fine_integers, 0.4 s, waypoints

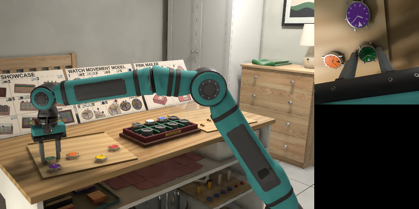R 854 360 26, 0 0 -100, 57 82 0, 43. Base. Camera 47 1175 485, 42 -88 -23, -90 -43 1
85356,36019,2639,9380,29979,-23,4266,0,0,0

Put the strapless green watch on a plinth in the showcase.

85117,35422,7188,9373,29989,-8,3978,-6,1,0
